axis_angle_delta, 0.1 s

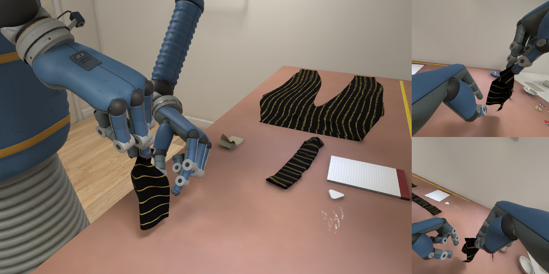R 600 -16 234, 10 17 -98, 99 0 11, 0, tips 26 60 199, 30 84 201, 11 72 101, -19 69 90. L 600 75 87, 13 -72 -68, -98 0 -19, 8, tips 26 -51 197, 29 -99 200, 11 -70 119, -18 -64 106. Camera 952 -403 521, -42 78 -46, 88 47 0

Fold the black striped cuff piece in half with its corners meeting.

right position: 0.0 0.0 0.0; rotation: -0.85 -0.18 -0.49 0.1; thumb: 0.1 2.1 -0.7; index: 0.4 -1.9 -0.6; middle: 0.0 0.0 0.0; ring: 0.0 0.0 0.0
left position: 0.0 2.0 0.0; rotation: -0.89 0.41 -0.21 1.8; gripper: 0.8; thumb: 0.0 0.0 0.0; index: 0.0 0.0 0.0; middle: 0.0 0.0 0.0; ring: 0.0 0.0 0.0
